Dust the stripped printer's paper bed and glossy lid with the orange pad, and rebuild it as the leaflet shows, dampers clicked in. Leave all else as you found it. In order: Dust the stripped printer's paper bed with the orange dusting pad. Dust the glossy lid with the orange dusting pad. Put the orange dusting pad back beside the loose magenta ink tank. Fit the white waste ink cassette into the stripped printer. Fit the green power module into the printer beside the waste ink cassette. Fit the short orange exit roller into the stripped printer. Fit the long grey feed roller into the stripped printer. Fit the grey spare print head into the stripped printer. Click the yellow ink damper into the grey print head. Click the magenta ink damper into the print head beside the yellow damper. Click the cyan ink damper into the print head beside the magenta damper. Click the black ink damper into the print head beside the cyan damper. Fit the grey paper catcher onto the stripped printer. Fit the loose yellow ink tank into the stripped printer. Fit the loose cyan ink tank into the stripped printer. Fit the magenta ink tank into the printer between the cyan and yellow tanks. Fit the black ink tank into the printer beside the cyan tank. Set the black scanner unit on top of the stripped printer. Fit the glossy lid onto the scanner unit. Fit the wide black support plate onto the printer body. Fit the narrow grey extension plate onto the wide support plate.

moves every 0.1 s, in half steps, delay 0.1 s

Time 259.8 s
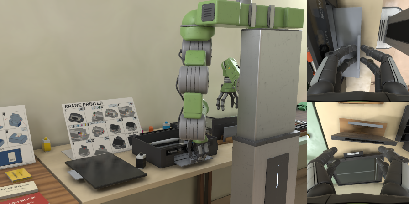C509 R610592742500600500418500442099t519442646i518558646m482557647r482443646e619551668 L552633626502599513556509418009t518514645i518489644m482490645r482514645e537573542

Lt500499500
hold
hold
L498488496
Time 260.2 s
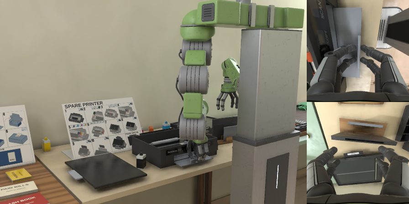C509 R610592742500600500418500442099t519442646i518558646m482557647r482443646e619551668 L552633626502599513556509418009t518513645i518489645m482489645r482514645e537573542

L498472496
L501444494
L500424496t500501501i500498501m500497501r500500501
L500420496t500502501i500497502m500496501r500501501
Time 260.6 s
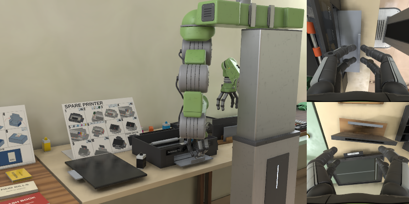C509 R610592742500600500418500442099t519442646i518558646m482557647r482443646e619551668 L552623625503599513556509418009t518514645i518488645m482488645r482514646e537571542

L500428498i500497502m500496501
L500448498i500497501
L500468498r500501500
L500482498t500501500
